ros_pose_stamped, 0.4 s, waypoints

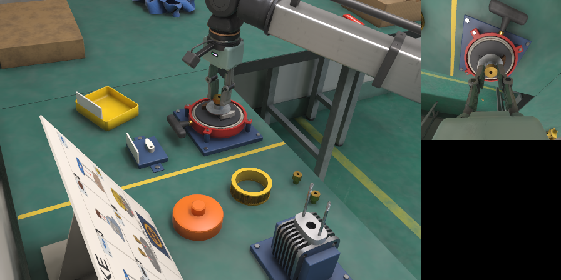R 709 476 90, 0 0 -100, 93 36 0, 24. Base. Camera -43 912 643, 69 -39 -62, -45 -89 6
pose: {position: {x: 0.7088, y: 0.4760, z: 0.0904}, orientation: {x: -0.567, y: -0.824, z: 0.002, w: 0.000}}
gripper: {position: 0.0245}
base: {forward: 0.0000, left: 0.0000, turn_left: 0.000}

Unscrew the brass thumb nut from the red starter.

pose: {position: {x: 0.7090, y: 0.4751, z: 0.0899}, orientation: {x: -0.058, y: -0.998, z: 0.002, w: -0.001}}
gripper: {position: 0.0000}
base: {forward: -0.0004, left: 0.0000, turn_left: 0.000}
